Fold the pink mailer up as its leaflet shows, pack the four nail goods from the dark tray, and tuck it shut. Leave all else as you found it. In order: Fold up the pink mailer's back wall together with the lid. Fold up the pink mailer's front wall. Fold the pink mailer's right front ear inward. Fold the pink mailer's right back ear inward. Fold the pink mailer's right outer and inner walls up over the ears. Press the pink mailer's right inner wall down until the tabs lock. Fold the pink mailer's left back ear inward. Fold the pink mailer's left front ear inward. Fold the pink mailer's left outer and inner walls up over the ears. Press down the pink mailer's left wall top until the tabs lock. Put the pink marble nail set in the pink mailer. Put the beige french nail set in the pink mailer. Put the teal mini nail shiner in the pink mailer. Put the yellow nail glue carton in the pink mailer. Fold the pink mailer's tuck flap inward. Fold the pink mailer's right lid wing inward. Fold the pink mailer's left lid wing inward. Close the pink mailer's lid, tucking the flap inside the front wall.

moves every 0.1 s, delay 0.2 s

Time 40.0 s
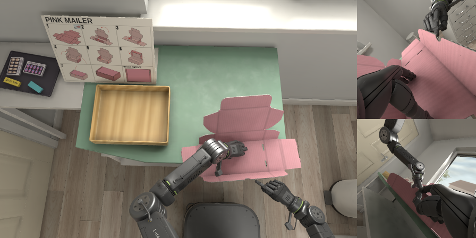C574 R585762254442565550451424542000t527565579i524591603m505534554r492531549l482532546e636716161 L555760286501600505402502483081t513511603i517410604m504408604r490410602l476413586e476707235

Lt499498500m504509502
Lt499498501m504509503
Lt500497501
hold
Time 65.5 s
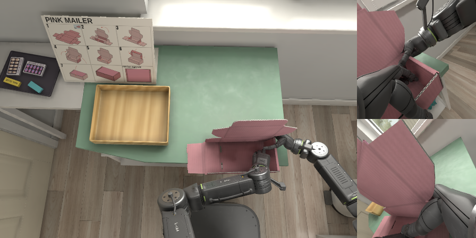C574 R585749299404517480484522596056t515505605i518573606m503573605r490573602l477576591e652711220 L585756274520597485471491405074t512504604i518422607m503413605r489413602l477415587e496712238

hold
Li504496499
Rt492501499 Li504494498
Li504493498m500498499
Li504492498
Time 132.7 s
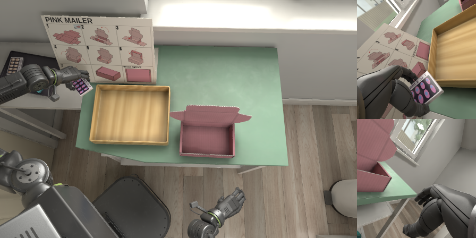C574 R548746247529589536580457542054t513506604i517573605m504574606r489574602l477574592e512733147 L406733354497600503419499441053t513491604i520426605m505425605r491465547l482465543e331671299

L582500461501521499500
L580501457501520499500
L578501454501520500500
L577501451501519500500
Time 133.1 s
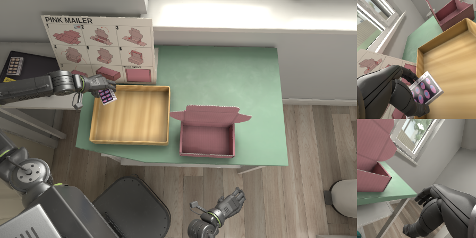C574 R548746247529589536580457542054t513506604i517573605m504574606r489574602l477574592e512733147 L433734343498600504408499461053t513491605i520426605m505425605r491464547l482465543e343678315

L575501448501519499500e565528541
L571501443501517499500e568526536
L566502438501516499500
L562502434501514499500
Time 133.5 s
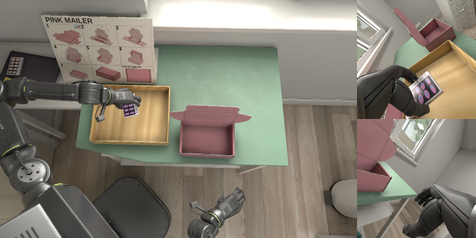C574 R548746247529589536580457542054t513506604i517573605m504574606r489574602l477574592e512733147 L456735328498600505402499480053t513491605i520426605m505425605r491464547l482465543e362687328

L562503435501513499500
L568503447501511499500
L576503463500510500500
L583503478500507500500
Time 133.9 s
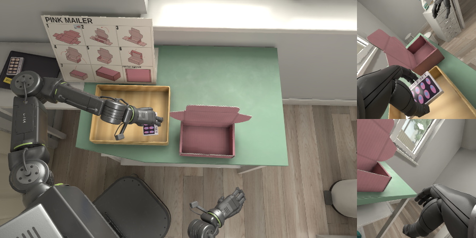C574 R548746247529589536580457542054t513506604i517573605m504574606r489574602l477574592e512734147 L476736309499600507400500496053t513491605i520426605m505425605r491464547l482465543e387695334

L587502488500505499500
L589503494500503499500e583503482
L589505498
L589510500501501499500
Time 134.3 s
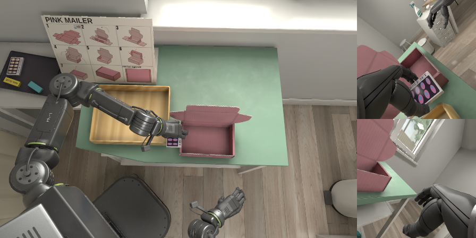C574 R548746247529589536580457542054t513506604i517573605m504574606r489574602l477574592e512734147 L502737301499600506400499504053t513491605i520426605m505425605r491464547l482465543e414699331

L585519501
L568538501
L548554501
L526555501
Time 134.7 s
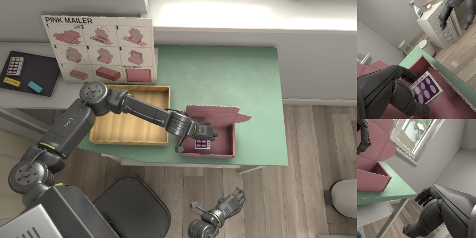C574 R548746247529589536580457542054t513506604i517573605m504574606r489574602l477574592e512733147 L529740300499600506400498505053t513491605i520426605m505425605r491464547l482465543e438700321

L511544502
L503530503
L499519503
L499510502500500499500
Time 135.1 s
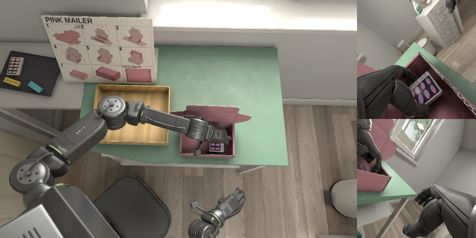C574 R548746247529589536580457542054t513506604i517573605m504574606r489574602l477574592e512733147 L539756299499600507400499505053t513491605i520426605m505425605r491464547l482465543e443707314

hold
hold
hold
Lt501483498i500508500m500508499
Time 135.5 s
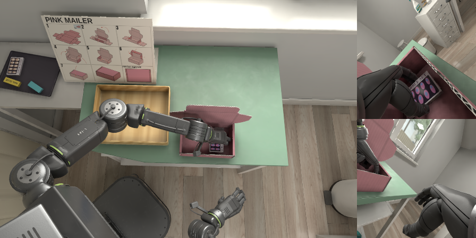C574 R548746247529589536580457542054t513506604i517573605m504574606r489574602l477574592e512733147 L539759300500600507400500505053t512491605i520426605m505426605r491464547l482465543e443708314

L498501501t500494500i500503500m500503500
Lt500501500i500499500m500499500
Lt500501500i500498500m500498500
Lt500501500i500497500m500498500
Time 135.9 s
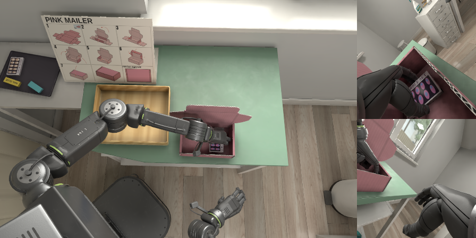C574 R548746247529589536580457542054t513506604i517573605m504574606r489574602l477574592e512733147 L539759300500600507400500505055t512493605i520426605m505425605r491464547l482465543e443708314

L499501501t500501500i500497500m500497500
Lt500506500i500493500m500494500r500501501l500501501
Lt500509500i500490500m500495500r500502503l500501503
Lt500506500i500490500m500498500r500501505
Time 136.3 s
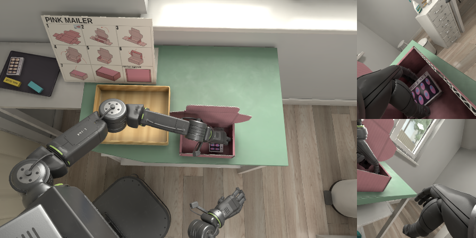C574 R548746247529589536580457542054t513506604i517573605m504574606r489574602l477574592e512733147 L539759300501600507400500505061t512495605i520423606m505421605r492465547l482465543e443708314

Li500495499l501501505
Li500501500r500500502
Li500501500r500500504l501501504
Li500501500m500501500
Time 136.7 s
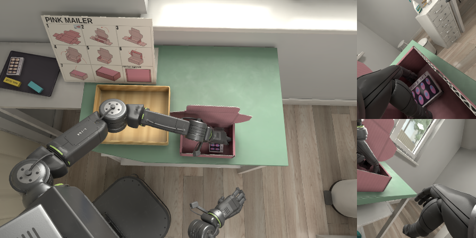C574 R548746247529589536580457542054t513506604i517573605m504574606r489574602l477574592e512733147 L539759300501600507400500505071t512502605i520416606m505420605r492466552l482467548e443708314

Li500500499l500500501
Li500500499
Li500499499
Li500499499
Lt501498500i500495499m500502500
Lt501490501i500499500m500506500r500500499l500500499
Lt501481501i500505501m500510500r500500497l500500498
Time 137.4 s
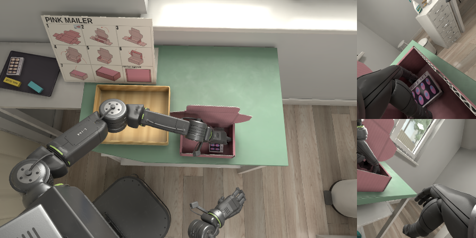C574 R548746247529589536580457542054t513506604i517573605m504574606r489574602l477574592e512733147 L539759300501600507400500505069t512501605i519419607m505420605r492466555l482467550e443708314

L496496501t501479499i500508501m500510499l501500498
L489476501t501482499i500508501l501500498e492487512
L477453501t500489499i500503500m500507499r500500498l501500498e482477523
L458440501t499500499i500498499m500505500r500500498
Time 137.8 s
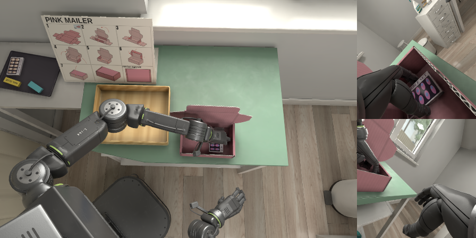C574 R548746247529589536580457542054t513506604i517573605m504574606r489574602l477574592e512733147 L539759300500600507400500505055t513491606i519423607m505425605r492466553l482467548e442707314

L440442499500499500500t499508499i501494498m500501500r500500498l500500498
L425456500r500499499l500499499
L416471501i500496499r500500501l500500501
L410482502t500504500i500501500m500496500r500500502l500500502
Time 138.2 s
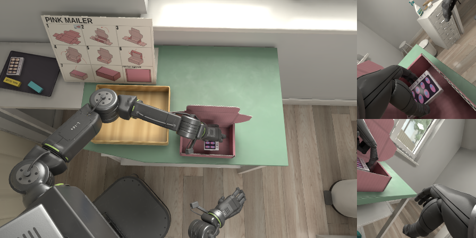C574 R548746247529589536580457542054t513506604i517573605m504574606r489574602l477574592e512733146 L527743300501600507400501505060t513495605i520419606m505425605r492466551l482467546e430700325

L408489503499498501500t500504500i500503500m500495500r500501505l500501504
L408492507499493501500e417490515
L410493514498487501500r500500502e414487508
L417494529498480501500r500500501e415484501
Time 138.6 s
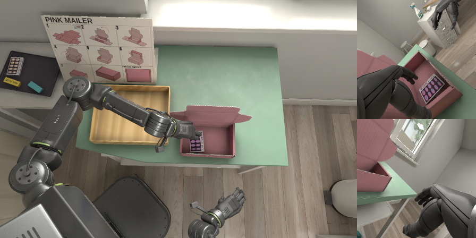C574 R548746247529589536580457542054t513506604i517573605m504574606r489574602l477574592e512733146 L500737301502600507400501503067t512500605i520420605m505421605r492466554l482467549e406699333

L424495544497475501500e415481494
L430496557497472501500
L433496562497469501500
L430497560497465500500
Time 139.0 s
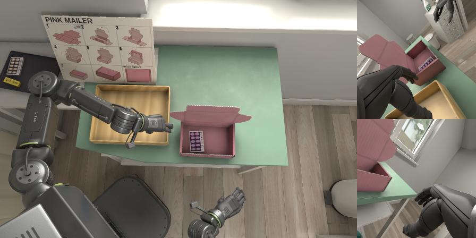C574 R548746247529589536580457542054t513506604i517573605m504574606r489574602l477574592e512733147 L475735311501600505401501483068t512501605i520420605m505420605r492467556l482467550e379693333

L427497556498461499500
L423497552498457499500
L421496549498456498500
L419496546498454498500
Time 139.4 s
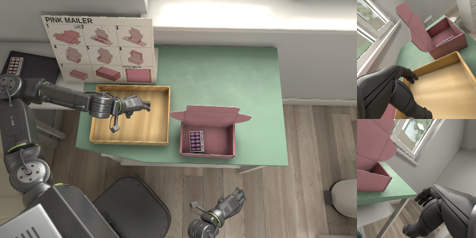C574 R548746247529589536580457542054t513506604i517573605m504574606r489574602l477574592e512733147 L455734329500600502414501448068t512501605i520420605m505420605r492467556l482467550e357686325

L418497544498454498500
L416498540499454498500e461475459
L415498537499453498500e464478459
L413498532500453497500
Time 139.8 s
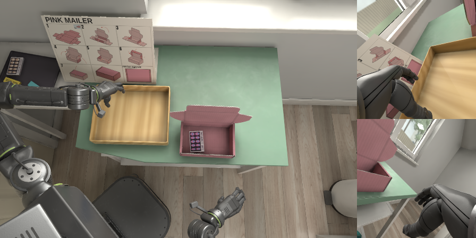C574 R548746247529589536580457542054t513506604i517573605m504574606r489574602l477574592e512733147 L430734344502600499448500415068t512501605i520420605m505420605r492467556l482467550e341676313

L411499527500453497500
L410500523501453497500
L409500520501454497500
L409500518501454497500
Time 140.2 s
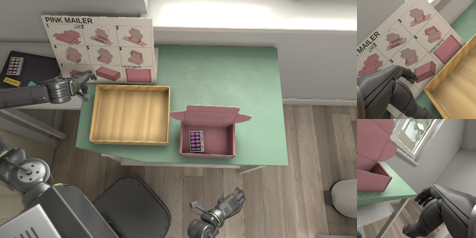C574 R548746247529589536580457542054t513506604i517573605m504574606r489574602l477574592e512733147 L404734355506600500495500400068t512501605i520420605m505420605r492467556l482467550e332670300

L409500518501454497500e487493471
L409501520502454498500
L410502523502455498500
L412503527503458500500
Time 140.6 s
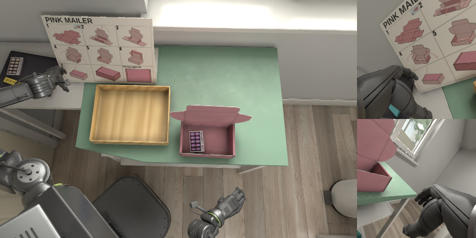C574 R548746247529589536580457542054t513506604i517573605m504574606r489574602l477574592e512733147 L377734361509600504542500409069t512501605i520420605m505420605r492467556l482467550e327667290

L414504531503462501500
L417506535504464502500
L418508538504465502500
L420511540504465503500
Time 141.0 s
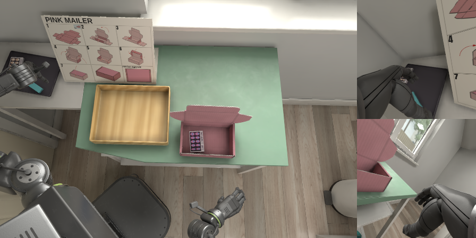C574 R547746247529589536580457542054t513506604i517573605m504574606r489574602l477574592e512733147 L351735371507599510576501435069t512501605i520420605m505420605r492467556l482467550e327667291

L421515541505465503500
L425525539505465503500
L432532535505466503500
L451526524504475503500
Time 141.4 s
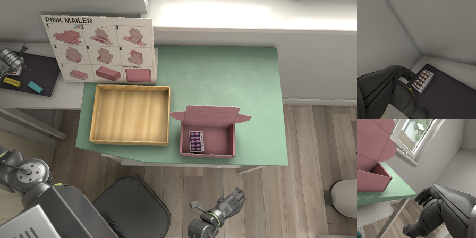C574 R547746247529589536580457542054t513506604i517573605m504574606r489574602l477574592e512733147 L326739384501599515594504467068t512501605i520420605m505420605r492467556l482467550e332672301

L472515513503485503500
hold
hold
hold
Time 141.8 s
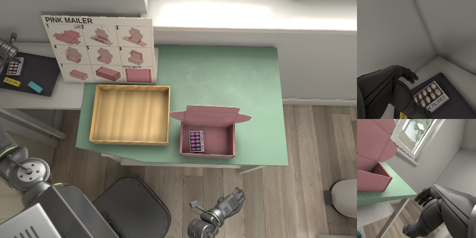C574 R547746247529589536580457542054t513506604i517573605m504574606r489574602l477574592e512733147 L311747392495598517600506493068t512501605i520420605m505420605r492467556l482467550e339679311

hold
L500508500500500498500t500498500i500502500m500502500
L500515499500500496500t500495500i500503500m500503500
L500522499500500494500t500498500i500502500m500502500
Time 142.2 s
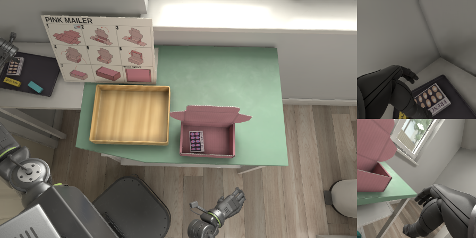C574 R547746247529589536580457542054t513506604i517573605m504574606r489574602l477574592e512733147 L311747392494598518600507494068t512501605i520420605m505420605r492467556l482467550e340679312

L500524499500500494500t500494500i500503500m500503500r500500499
L500524499t500501500i499500500m500500501r500499500
L500522499i500499500m500499500
L500515499i500499500m500499500
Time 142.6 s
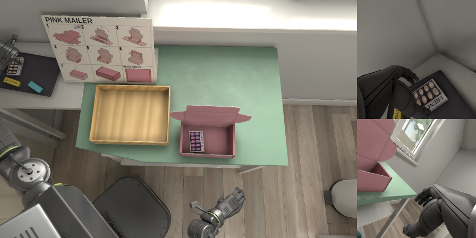C574 R547746247529589536580457542054t513506604i517573605m504574606r489574602l477574592e512733147 L311754392500598518600501494060t512496605i520424605m505423605r492467555l482467550e342681314

hold
hold
hold
hold
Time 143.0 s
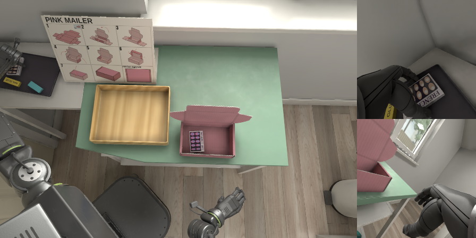C574 R548746247529589536580457542054t513506604i517573605m504574606r489574602l477574592e512733147 L311759392500598517600501494063t512499605i520423605m506422605r492466556l482467550e344682315

Lt500496500i500505500m500505500
L500501499
Lt500496500i500505500m500505501
Lt500496500i500505500m499506501
Lt500501500i500501500
